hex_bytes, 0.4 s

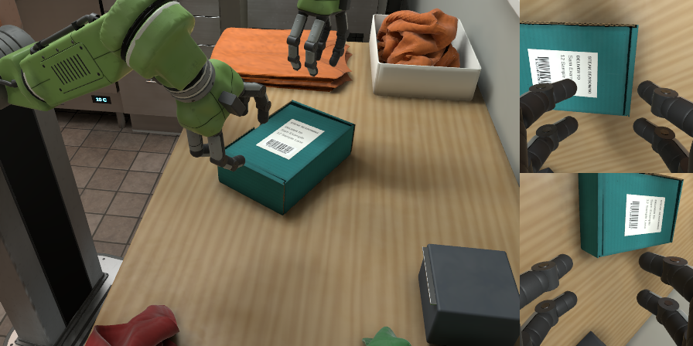R -30 412 605, 33 82 47, 47 -57 67, 54, tips 18 -35 146, 18 35 146, -18 35 146, -18 -35 146. L 102 421 855, -7 99 -9, 62 11 78, 50, tips 18 33 147, 18 -33 147, -18 -33 147, -18 33 147. Base. Camera 613, 0 63 78, 100 0 0

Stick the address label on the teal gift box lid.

7E480279C80080080091480080080080080080080080080080080080081F91F73284280480099C800800800800800800800800800800800800800800800
